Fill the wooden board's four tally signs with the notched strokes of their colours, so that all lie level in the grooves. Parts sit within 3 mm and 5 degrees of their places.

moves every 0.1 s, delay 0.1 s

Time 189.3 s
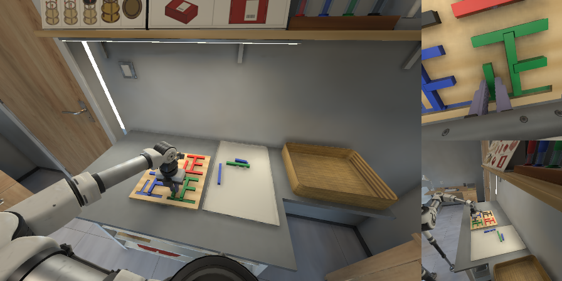C538 R460646341500600499599500484013e416568265 E503538

R500500500
hold
hold
hold
hold
hold
R500500500500500500511
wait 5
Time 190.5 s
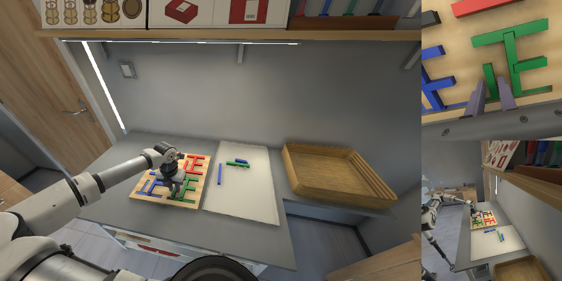C538 R460646341500600499599500484022e416568265 E503538

R500499500
R500496500
R501492500500499500500
R503489502500497500500
R510488506500493500500
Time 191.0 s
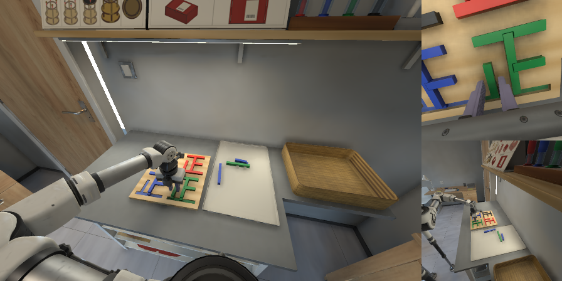C538 R460645341500600499599500484024e416567265 E503538

R523489514500486500500
R536491522500478499500
R548495530500470499500
R557498535500464500500
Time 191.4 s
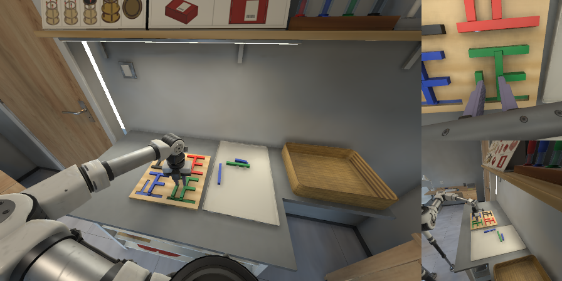C538 R469640347500600500600500505024e419564274 E503538

R561500537500461500500
R562500538501460500500
R562500538501460500500
R561500537500461500500
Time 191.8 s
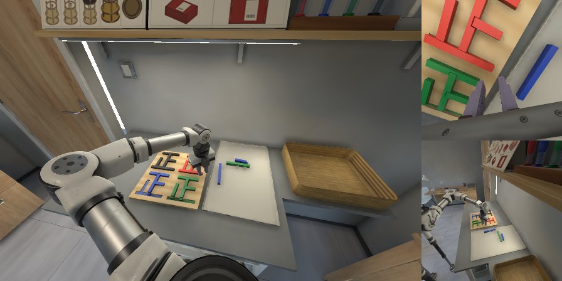C538 R494639362500600500582500557024e432563299 E503538

R560500536500461499500
R555501534501464500500e548506538
R545502528501471500500
R533504520501479500500
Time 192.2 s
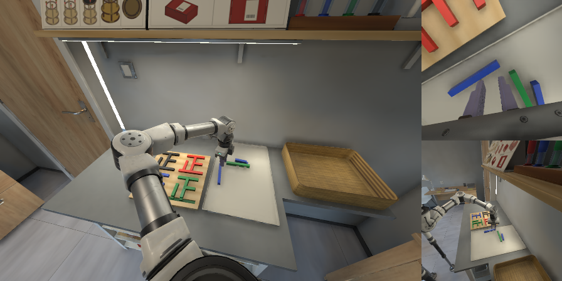C538 R519639378500600499539501592024e453564319 E503538

R518504511501487500500
R508504505500494500500
R502503502500498499500
R500502501
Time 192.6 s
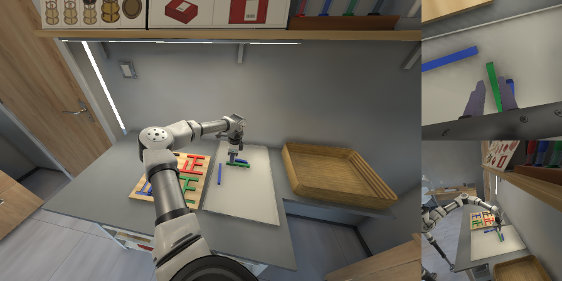C538 R528641384499600500518500598024e463565325 E503538

hold
R500500500
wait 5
R501500500
hold
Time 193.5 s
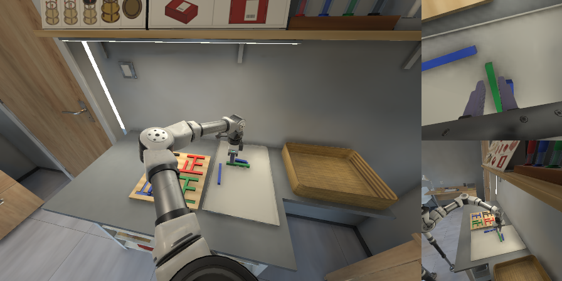C538 R528642385500600500518500598024e463566325 E503538

hold
hold
R500506500
R500513500
